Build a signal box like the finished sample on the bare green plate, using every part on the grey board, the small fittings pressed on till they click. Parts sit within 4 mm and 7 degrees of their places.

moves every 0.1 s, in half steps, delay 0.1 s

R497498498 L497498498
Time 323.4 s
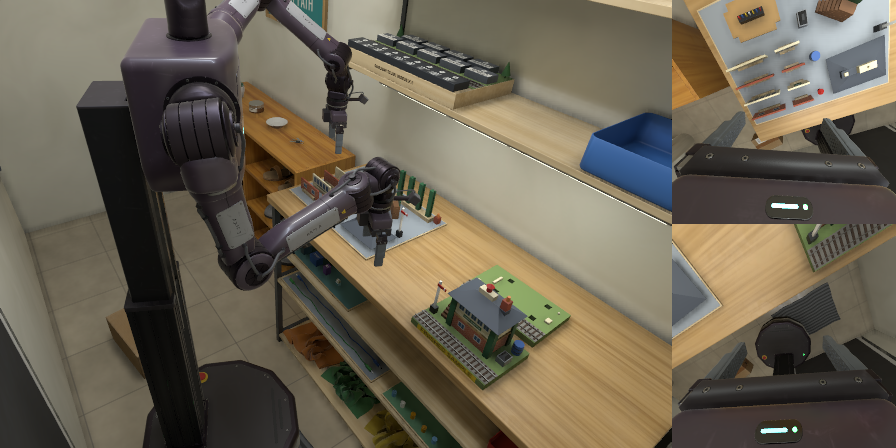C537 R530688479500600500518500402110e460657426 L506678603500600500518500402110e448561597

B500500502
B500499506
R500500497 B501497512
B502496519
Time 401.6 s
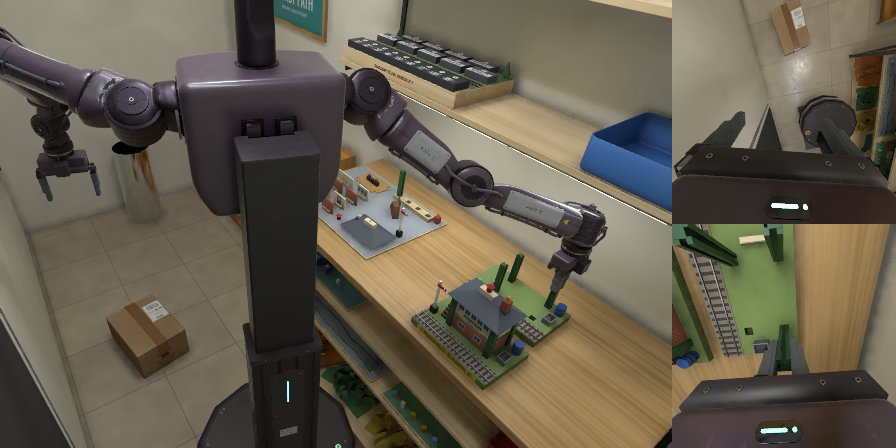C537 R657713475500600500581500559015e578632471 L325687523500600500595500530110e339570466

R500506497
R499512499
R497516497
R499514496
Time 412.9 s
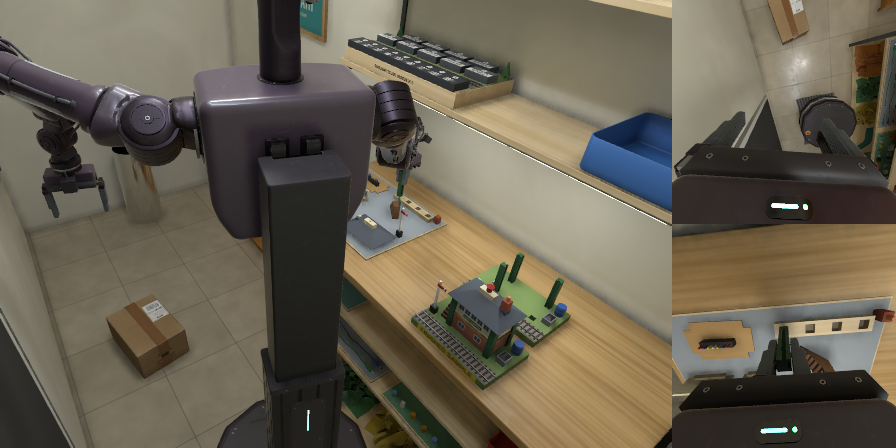C537 R569716610500600499558500418015e545641525 L338687504500600500595500530110e352570446

R500494497
R502480496
R505466493500498500500
R518462478504492499500
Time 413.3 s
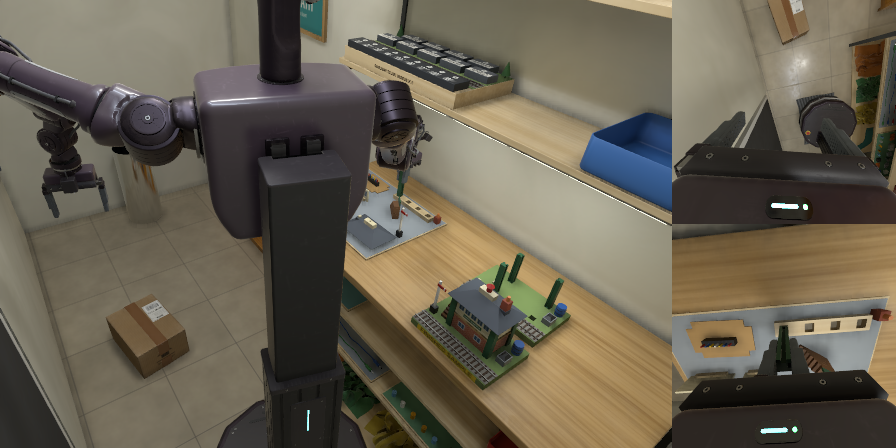C537 R569713610500600500558500419015e545642523 L338687504500600500595500530110e352570446

R536466459506484497500
R555476442507476496500
R572484431509470495500
R582490427509468492500
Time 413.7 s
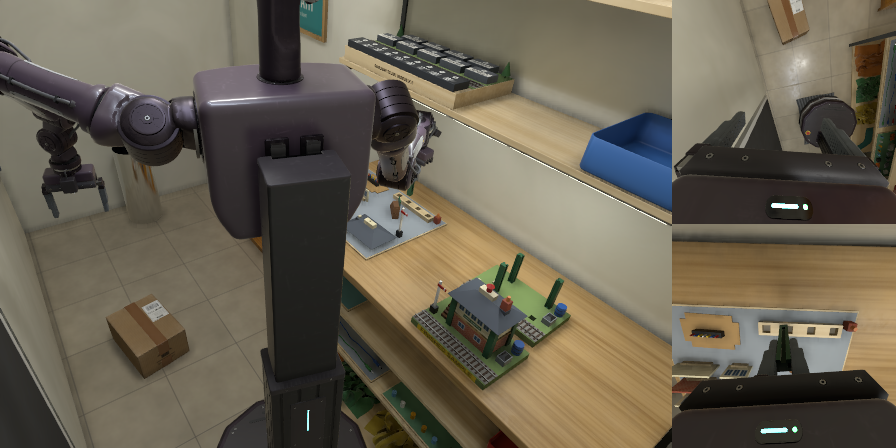C537 R580707598503600506571502430015e546653510 L338687504500600500595500530110e352570446

R587492429507468490500
R586494432505466490500
R586494432502466490500
R587492429498468491500
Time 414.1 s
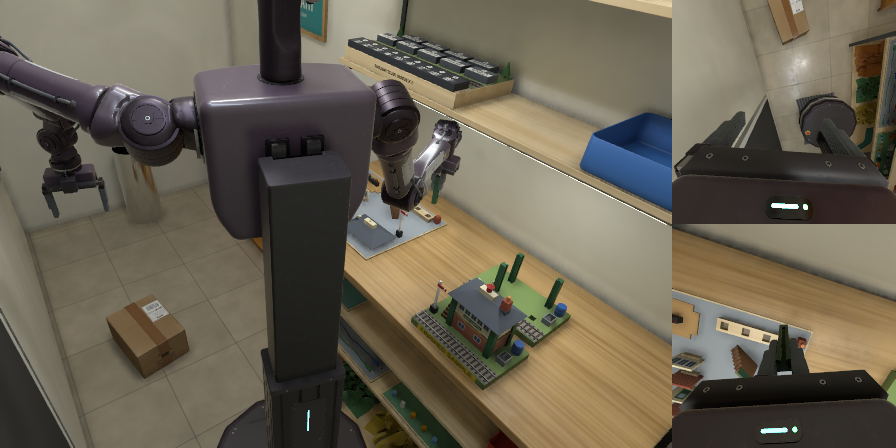C537 R599706583507599512587499451015e550658499 L338687504500600500595500530110e352570447

R587492429496468493500
R585492427496468493500
R583492424496468493500
R580490421493468493500
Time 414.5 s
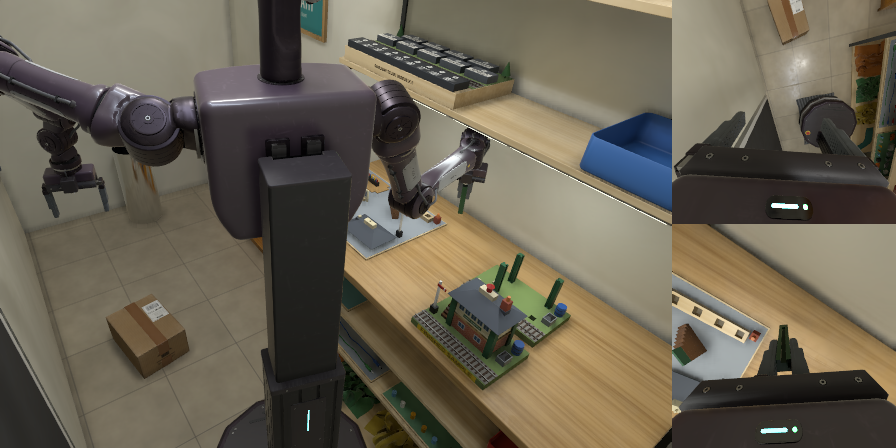C537 R618704567510599511596493474015e555658495 L338687504500600500595500530110e352570447

R576492420492468494500
R570494414493468495500
R565492411495470494500
R559492405495470494500
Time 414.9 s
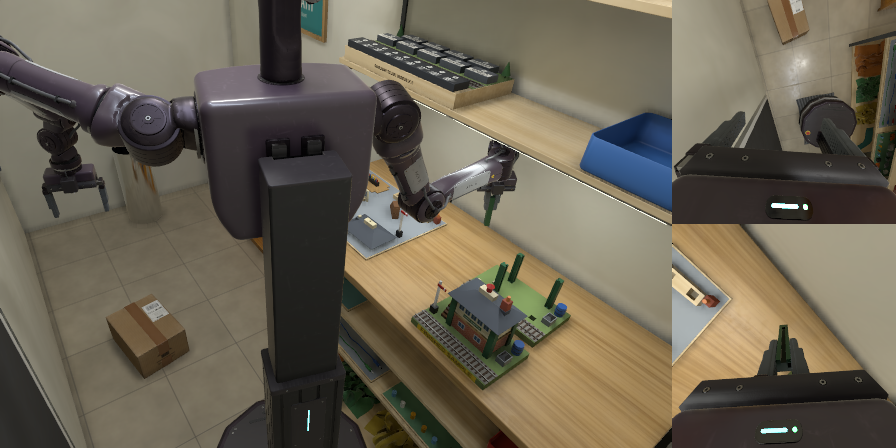C537 R634703549512599509599488499015e560658490 L339687504500600500595500530110e352570447

R554490402493468495500
R544492397492470497500
R536492397492472497500
R526494392492472500500
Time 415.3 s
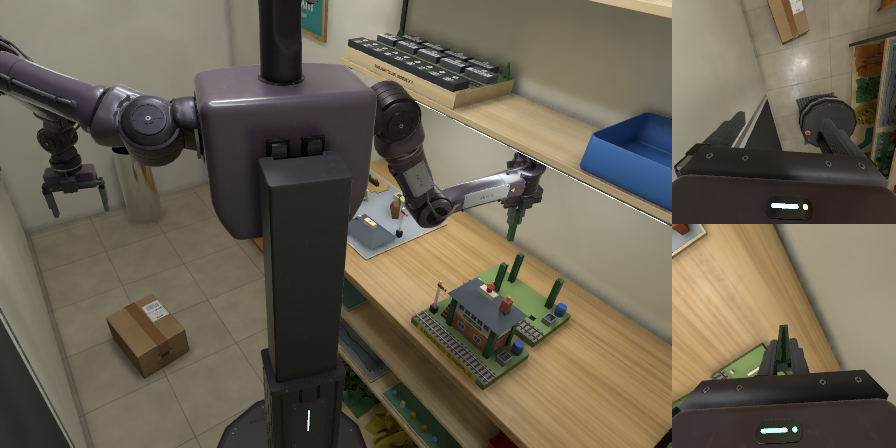C537 R645701524513599506596486525015e563658485 L339687504500600500595500530110e352570447

R519492390490472501500
R512494389490474504500
R506496388491476505500e510496499
R499502395494478505500e509496498
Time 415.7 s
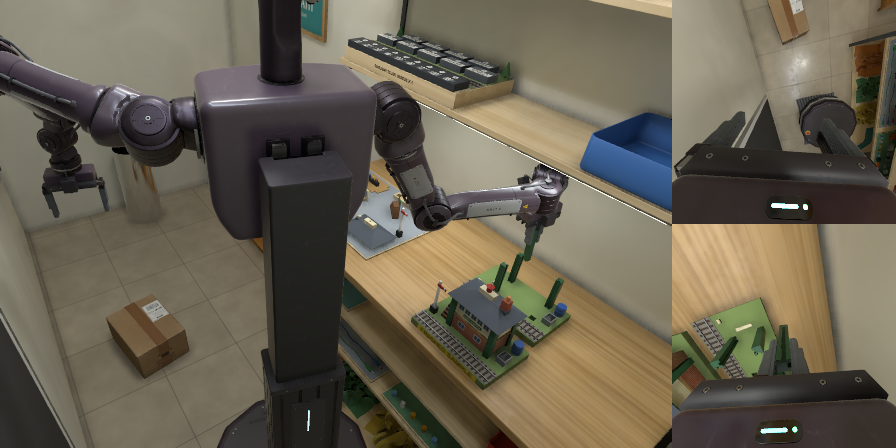C537 R648700500509600503589491545015e564658483 L338687504500600500595500530110e352570447

R493510403494480505500e498502489
R489522402494480508500e494508476
R485532400497482508500e490512466
R483534404498488507500
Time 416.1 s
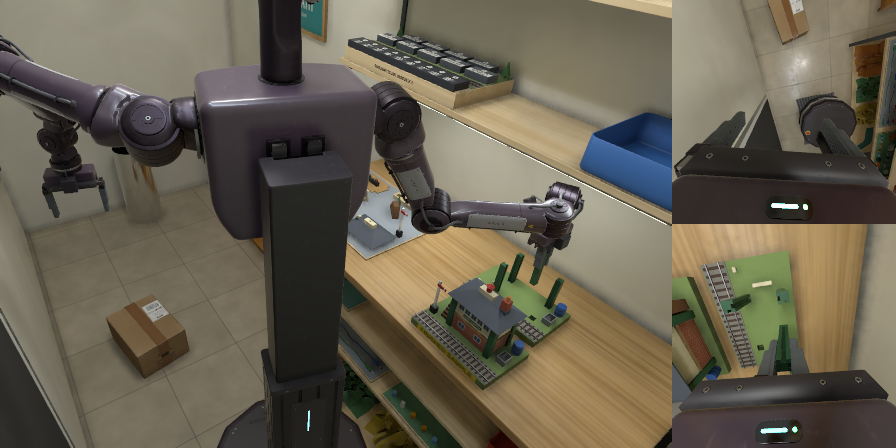C537 R645706478503600501582497557015e563659479 L338687504500600500595500530110e352570447

R484528414497492506500
R484522436498496504500
R489516456
R494508473499500501500
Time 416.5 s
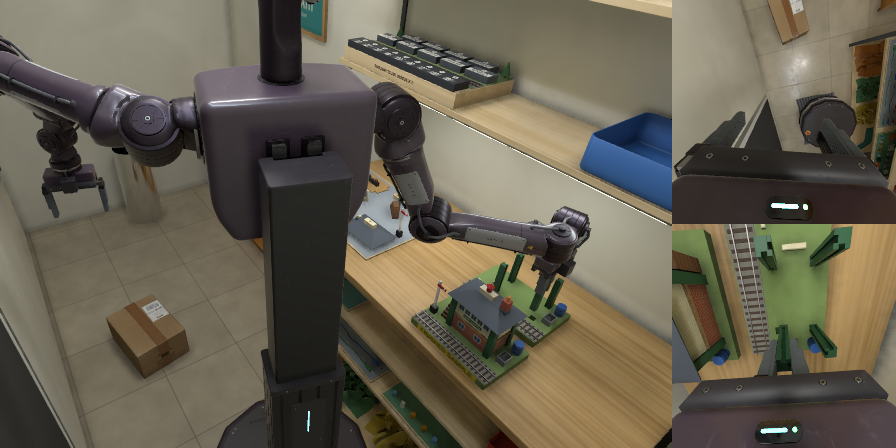C537 R642710466501600500581499559015e562660473 L338687504500600500595500530110e352570447

R496504484
hold
hold
hold
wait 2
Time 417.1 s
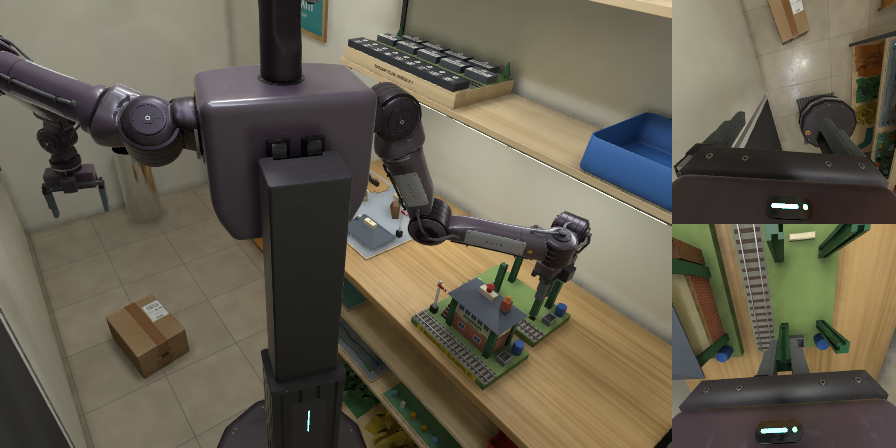C537 R642711465500600499580500559015e562660472 L338687504500600500595500530110e352570447

R500500500
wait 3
R502504496501500501500
R502508496
R503508497
R503506497
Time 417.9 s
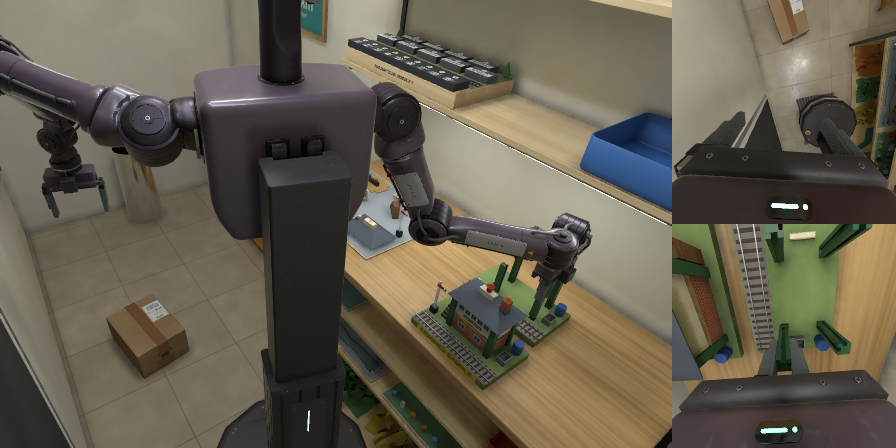C537 R642712465500600500580500559015e562660471 L338687504500600500595500530110e352570447

R500504497
hold
hold
hold
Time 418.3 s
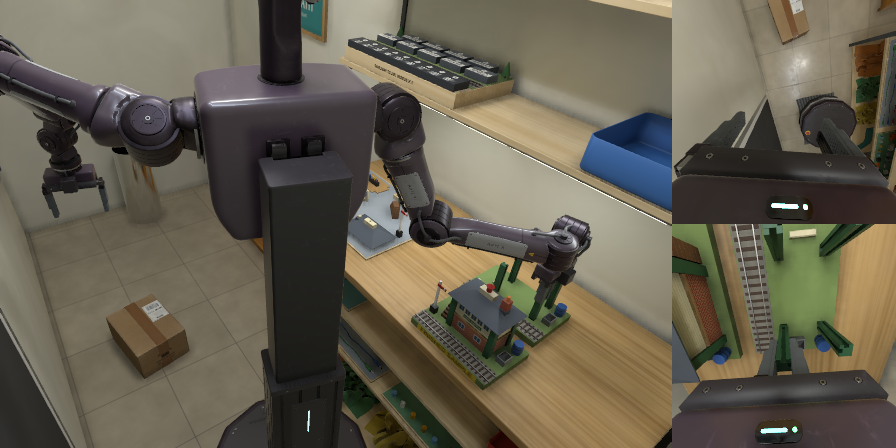C537 R642713464500600500580500559015e562660470 L338687504500600500595500530110e352570447

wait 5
R503502497503500500500
R503504497
R503504497
R501506499
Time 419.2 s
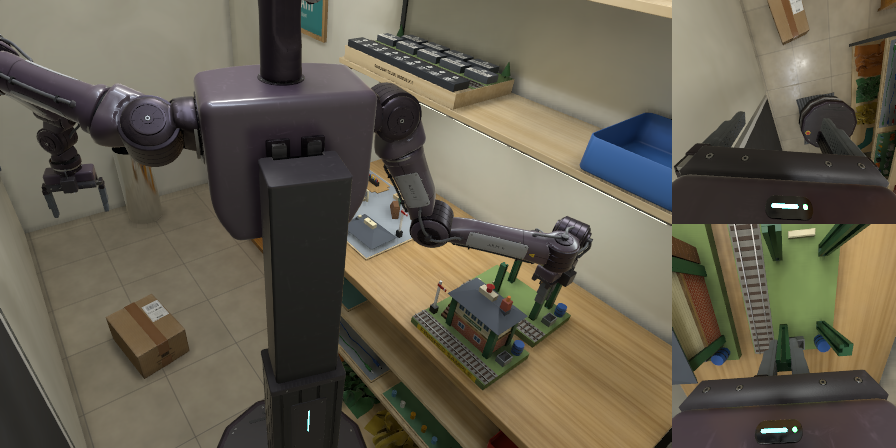C537 R643713464500600501581500559015e563660469 L338687504500600500595500530110e352570447

R499510499
R499516499
R500522497
R503518497
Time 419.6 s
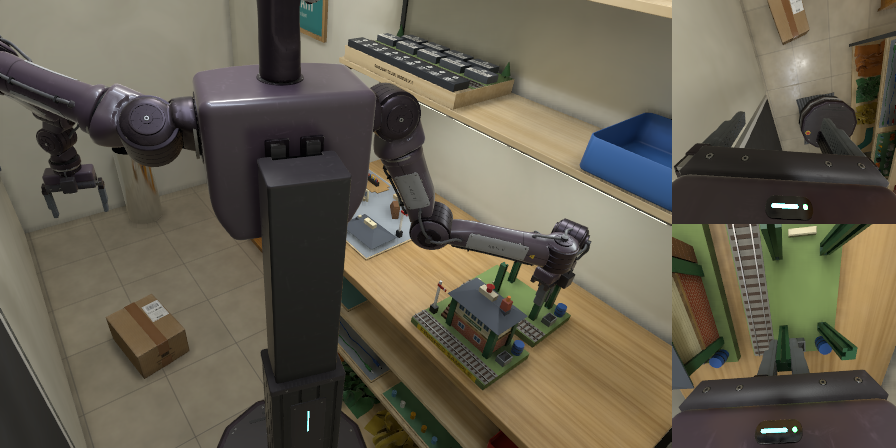C537 R643717464500600501580500559015e562660467 L338687504500600500595500530110e352570447

R501508499
hold
R500500497
hold
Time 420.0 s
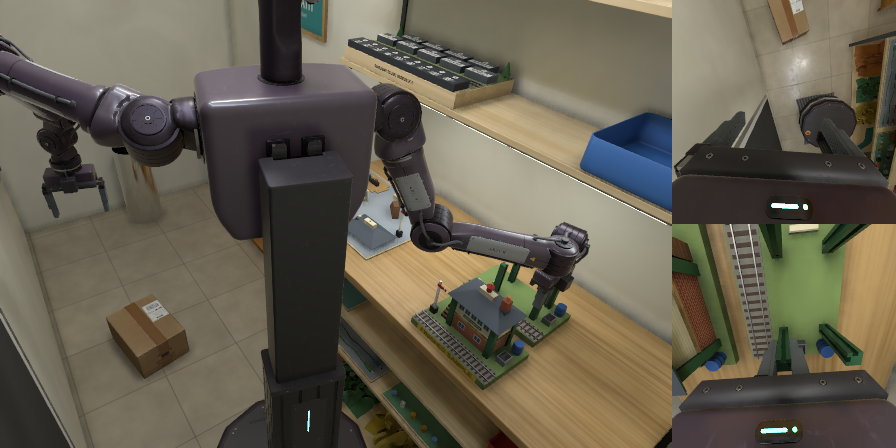C537 R643718464500600501580500559015e562660466 L338687504500600500595500530110e352570447

R500500497500500500510
hold
hold
hold
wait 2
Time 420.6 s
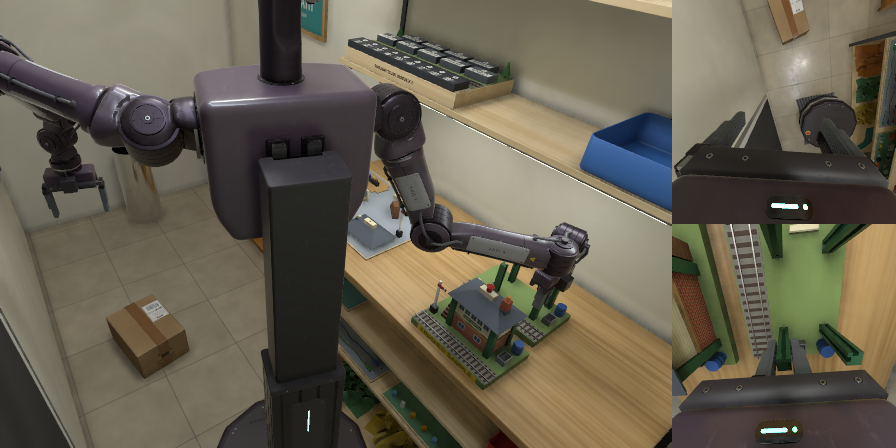C537 R643718464500600501580500559025e562660466 L338687504500600500595500530110e352570447

R501496499
R501482499
R501464499
R501448501
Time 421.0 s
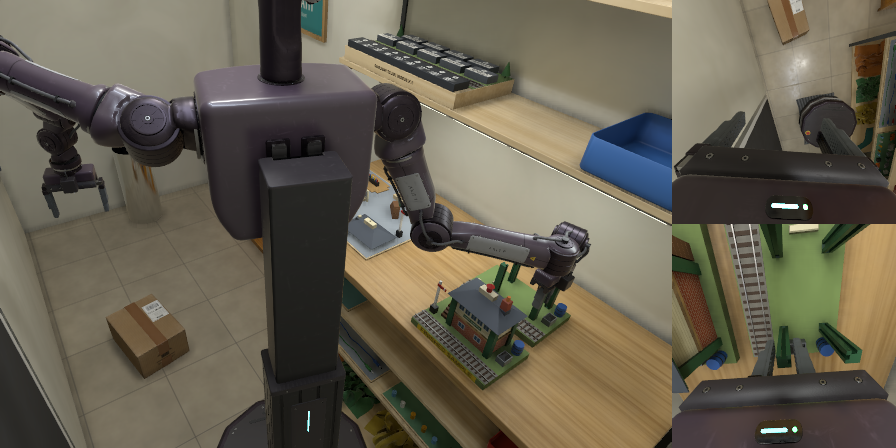C537 R643714464500600501580500559025e562660469 L338687504500600500595500530110e352570447

R500440500e505496553
R500450497e500498538
R499466496e498500521
R500484497
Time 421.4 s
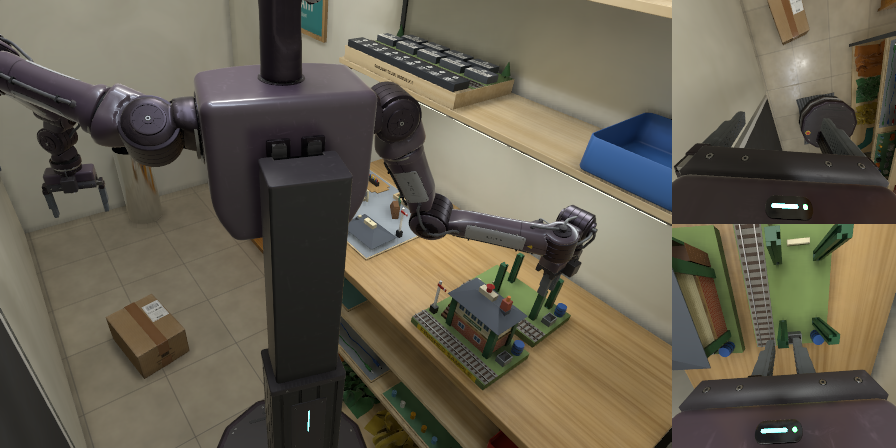C537 R643704464500600501580499559025e563659478 L338687504500600500595500530110e352570447

hold
R501500499
hold
hold
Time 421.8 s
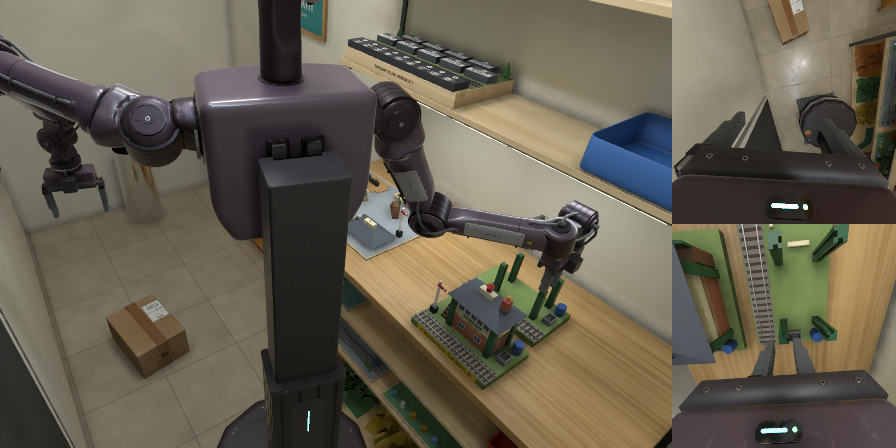C537 R643703464500600501580500559025e563659478 L338687504500600500595500530110e352570447

B507502500
B520506500
B533510500
B539513500
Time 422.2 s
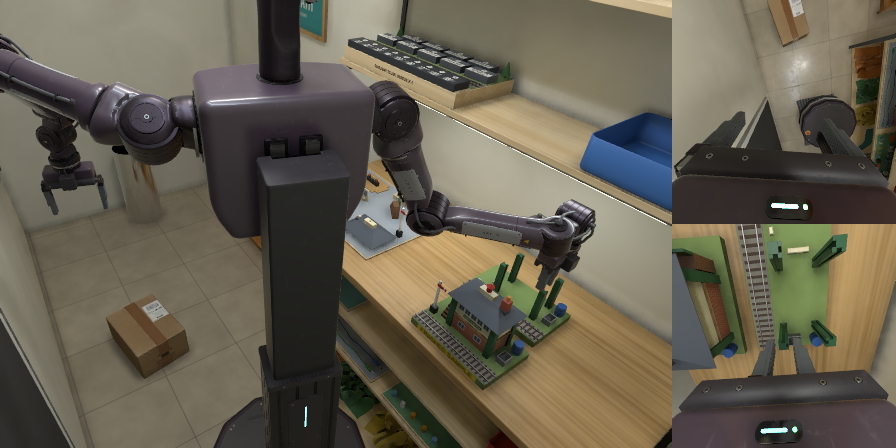C537 R638703472499600502580500559025e558659485 L333686512500600500595500530110e347570454

B539513500
B532510500
B519506500
hold
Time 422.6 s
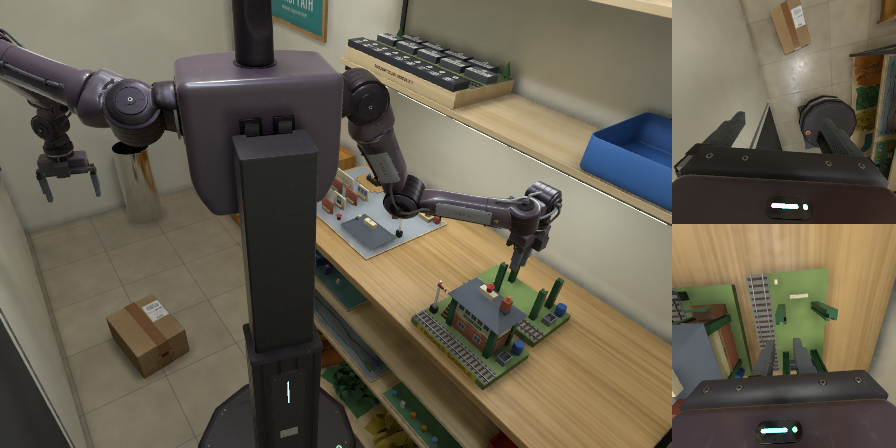C537 R628702485500600500580500559025e550659497 L324688525501600499595500530110e339570465

hold
hold
hold
hold
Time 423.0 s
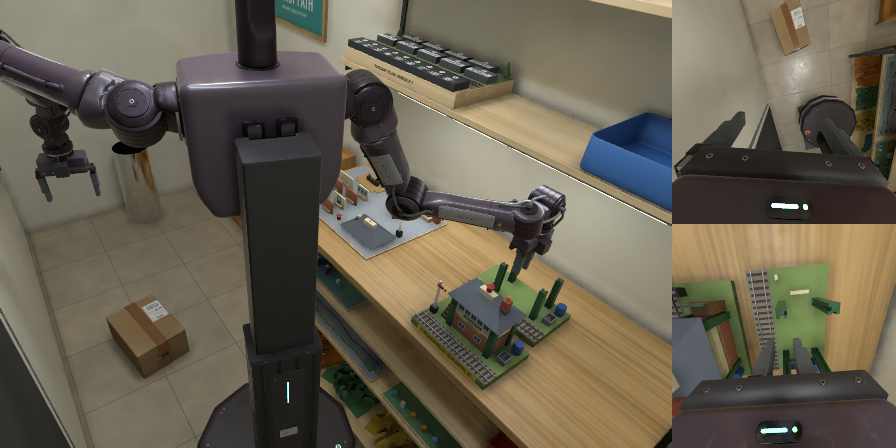C537 R631703481499600502581500559025e550659496 L326686521500600500595500530110e339570465

hold
hold
hold
hold
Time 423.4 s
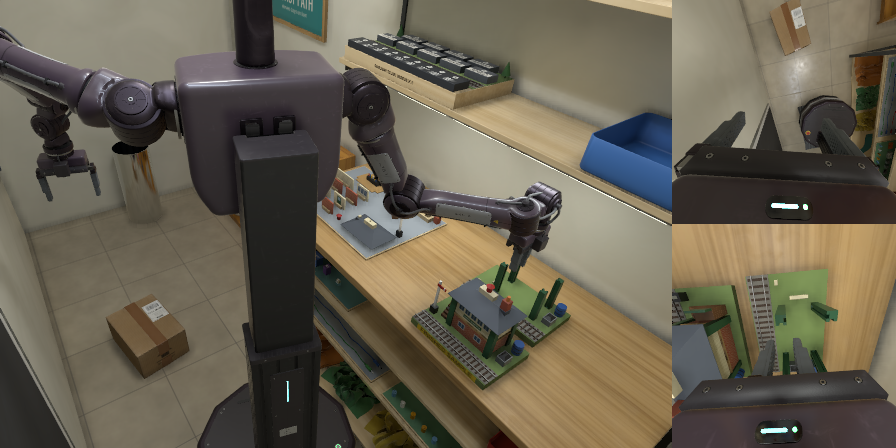C537 R629702483500600501580500559025e550659496 L325687523500600500595500530110e339570465

hold
R501496513500508497500
R500492530500518497500e480508505
R500496544502526496500
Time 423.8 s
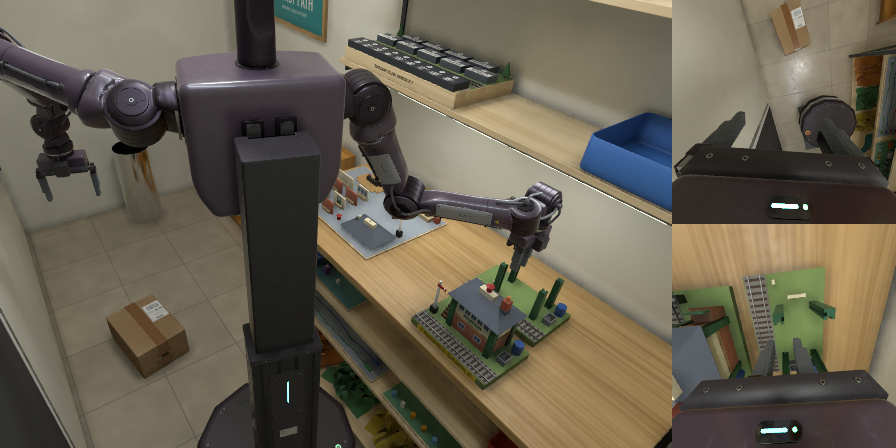C537 R630702486501600501584499554025e548660497 L326687522500600500595500530110e339570466

R498502551502532493500
R495502554502536493500
R491502555503536494500
R486504556505536493500
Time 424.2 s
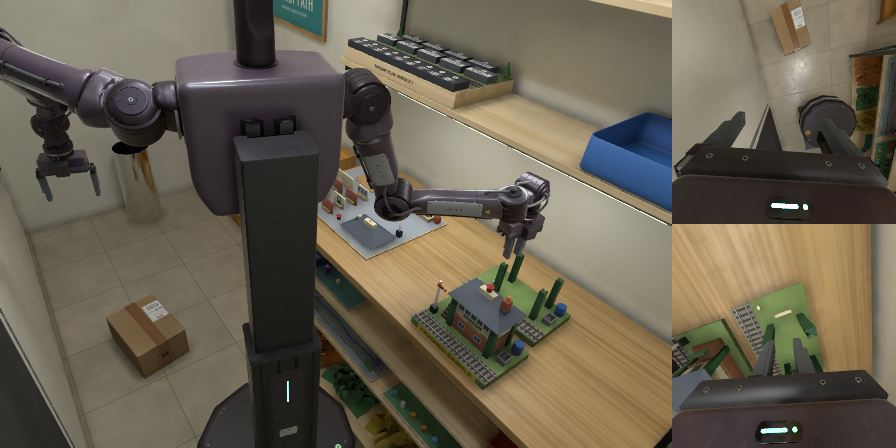C537 R629702498506600501595494530025e542662498 L325687522500600500595500530110e339570465

R483506556505536493500
R481506556506534495500
R476506554507534496500
R474504554507536496500
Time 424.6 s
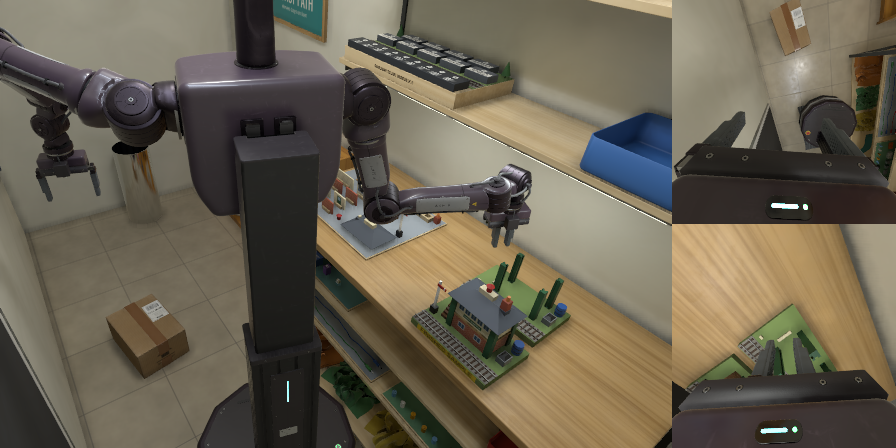C537 R624704511511599503599489503025e534665497 L325687523500600500595500530110e339570465

R471504554507536496500
R465506554509534498500
R462506554510534499500
R461506555510536499500
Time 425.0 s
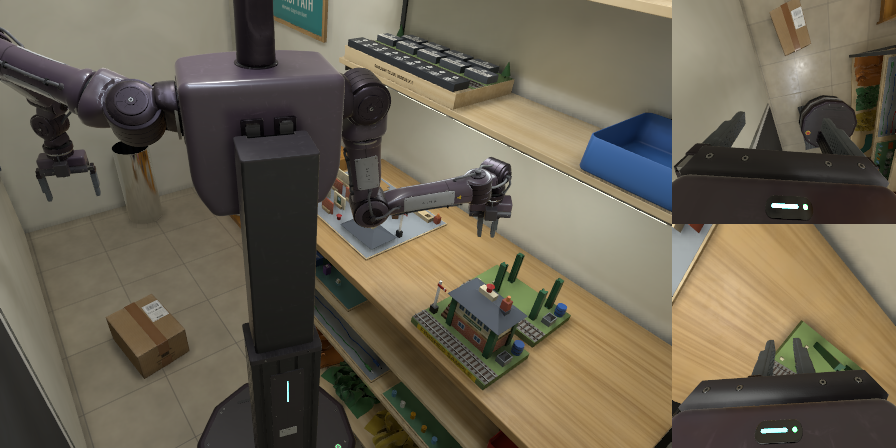C537 R616705523514599505596487475025e526666495 L325687522500600500595500530110e339570465

R459506553510536499500
R457508553511534500500
R454506556511534500500
R451506553511534503500
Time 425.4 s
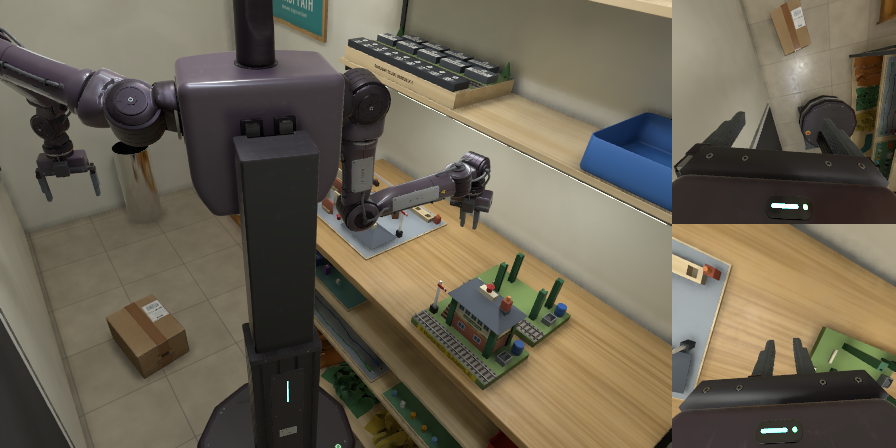C537 R607706536517598509585490449025e519667491 L325687523500600500595500530110e339570465

R450506552511534503500
R447506554511534503500
R444508554511534506500
R444508554512534508500
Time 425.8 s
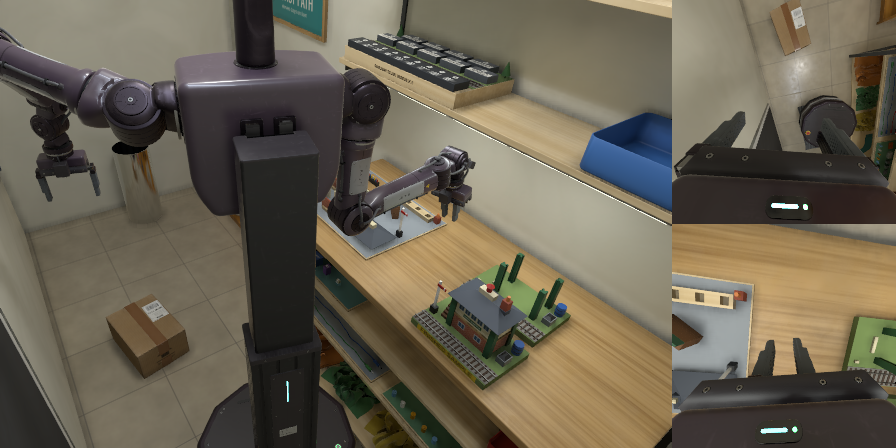C537 R594708548517598512569497427025e515667487 L325687522500600500595500530110e339570465

R444506554510534507500
R440506553508534509500 L501498499
R440508553509534510500
R440508553509534510500
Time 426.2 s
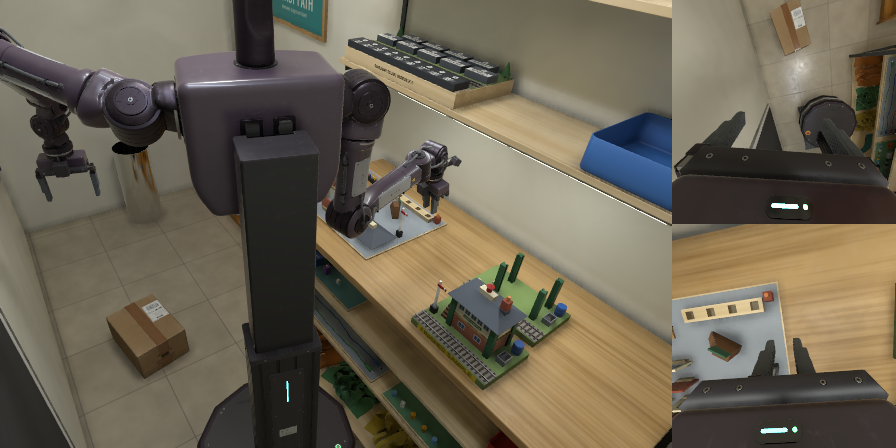C537 R581709560514598515547507412025e514667485 L325687523500600500595500530110e339570465

R438506554508534509500
R437506555507534510500
R438508554508534512500
R437506555508534512500
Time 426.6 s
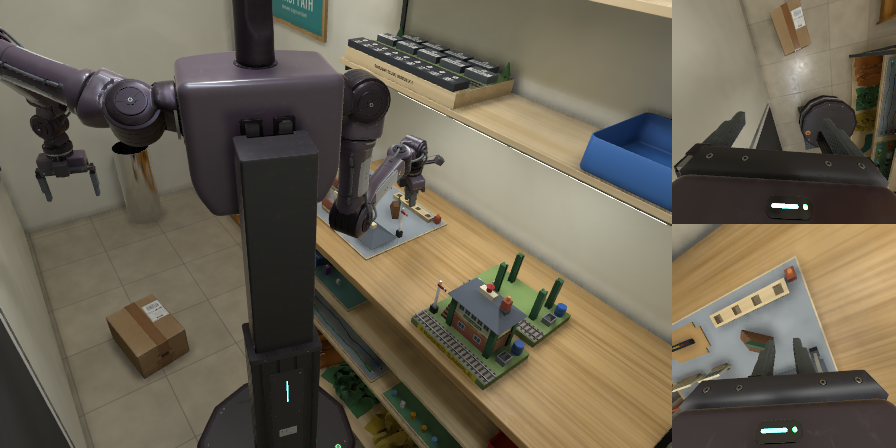C537 R567711573511598517521515403025e516667485 L325687523500600500595500530110e339570465

R434506555505534512500
R435506554505534512500
R437508552504534513500
R435506554501534513500
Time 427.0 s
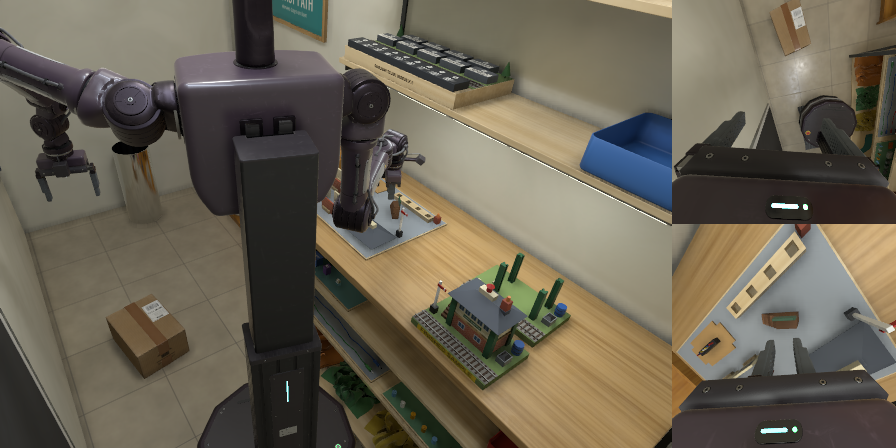C537 R552713585507598518493518402025e518667491 L325687523500600500595500530110e339570465

R435506554500534511500
R435506554500534511500
R437506552498534510500
R437506552495534510500
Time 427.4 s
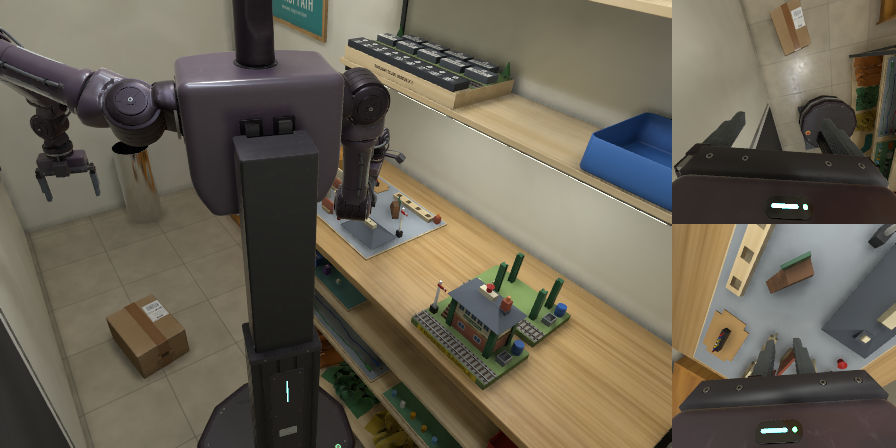C537 R537714597504599515466516407025e518666502 L325687523500600500595500530110e339570465

R440506553495534510500
R441506554494534508500
R441506554493534507500
R441506554493534507500e476466574
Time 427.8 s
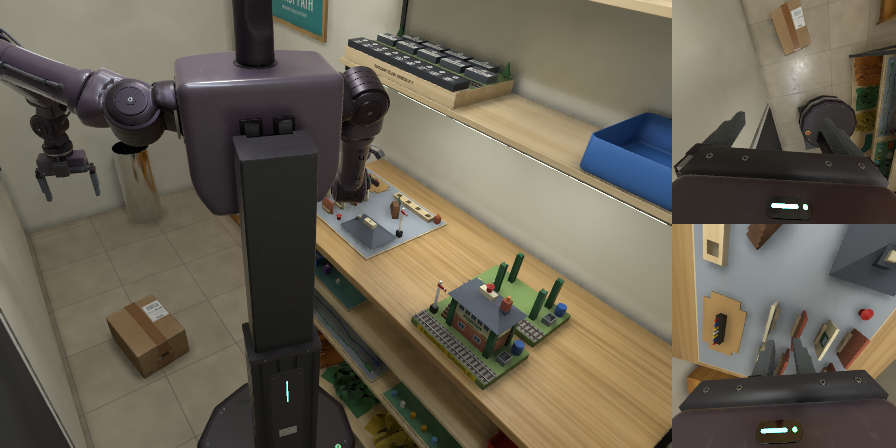C537 R521716611501600508439507421025e514661518 L325687523500600500595500530110e339570465

R443506553491534505500
R448504550491534502500
R454502548493532501500
R464504535496524501500
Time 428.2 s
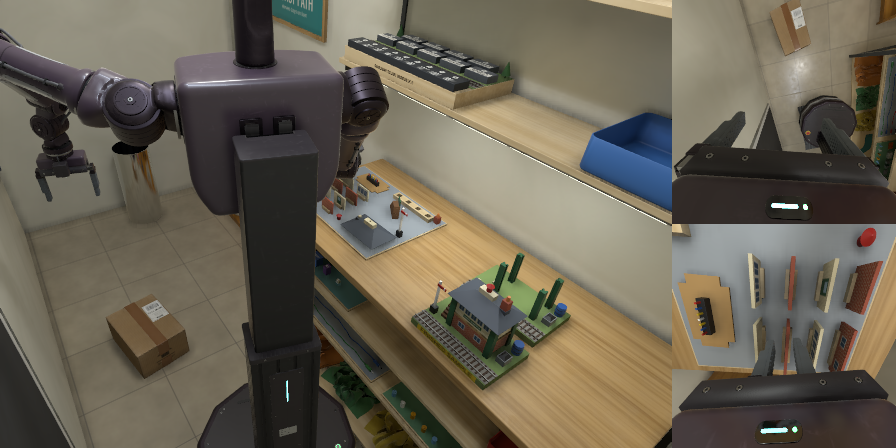C537 R510718622500600502421501438025e508651534 L325687523500600500595500530110e339570465

R478506523496514501500
R491508511499508501500
R497506503
R499504499
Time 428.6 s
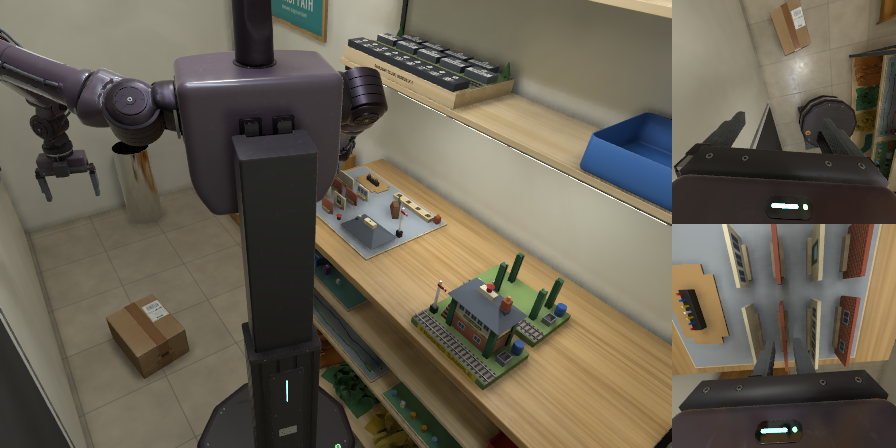C537 R507720625500600500418500443025e505645539 L325687523500600500595500530110e339570465

R501500499500500500500
hold
hold
hold
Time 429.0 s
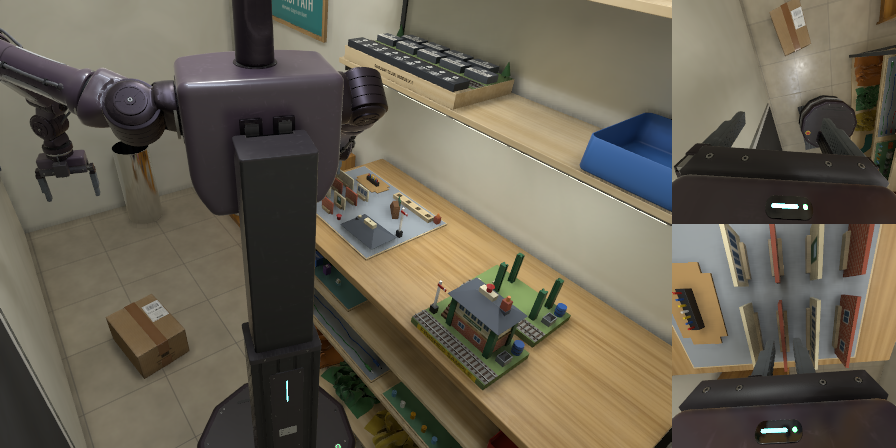C537 R507720625500600500418500443025e505645540 L325687523500600500595500530110e339570465

hold
R504498496
R506498497
R506498497
hold
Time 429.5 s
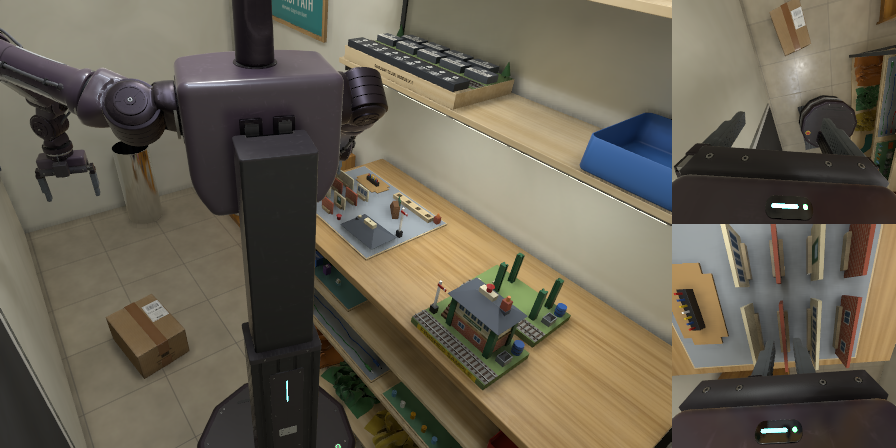C537 R508720625500600500418500443025e505645540 L325687523500600500595500530110e339570465

hold
R503510497
R501524499500502500500
R501532499
R501532499
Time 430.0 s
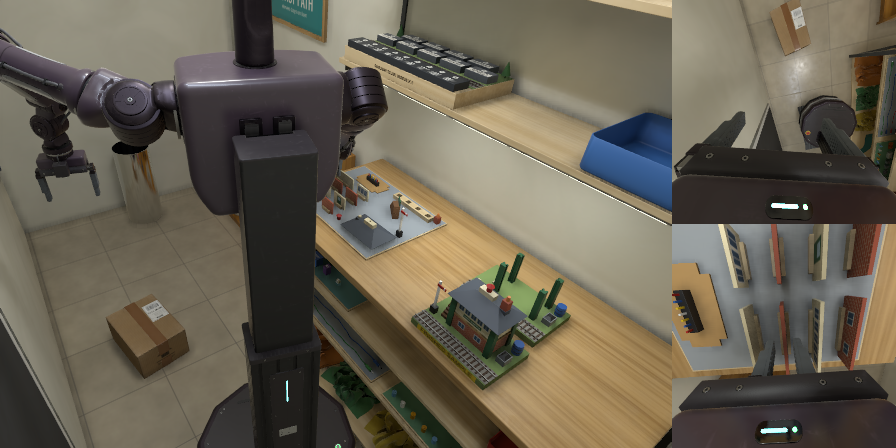C537 R508724625500600500418500443025e505643541 L325687523500600500595500530110e339570465

R503522497
R502512496
R502504496
hold
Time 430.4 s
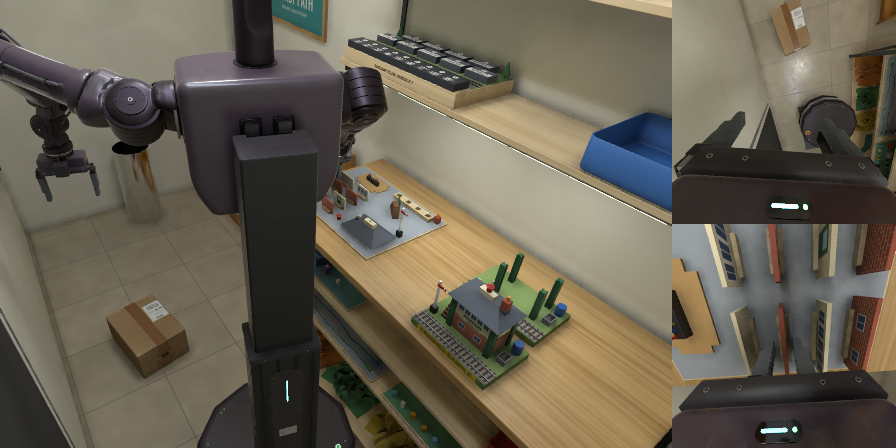C537 R508729625500600500418500443025e505642542 L325687523500600500595500530110e339570465

hold
hold
R503498497500500500475
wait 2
R502498496
hold
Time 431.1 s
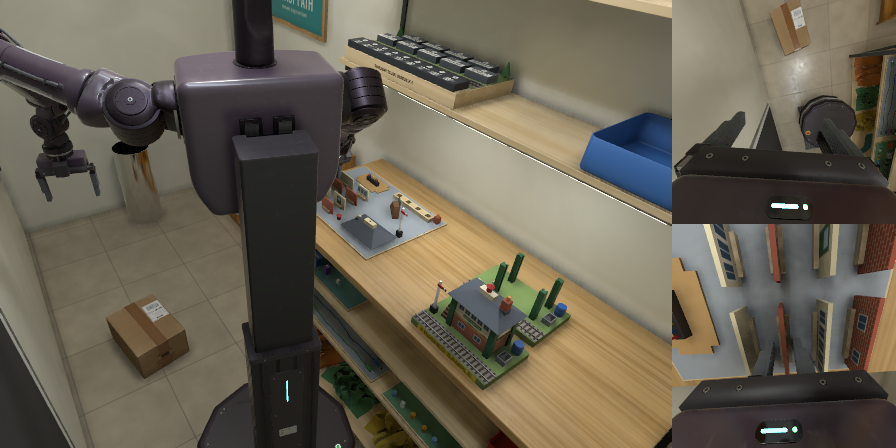C537 R508729625500600500418500443020e505642543 L325687523500600500595500530110e339570465

hold
hold
hold
R503494497
R503480497500498500500
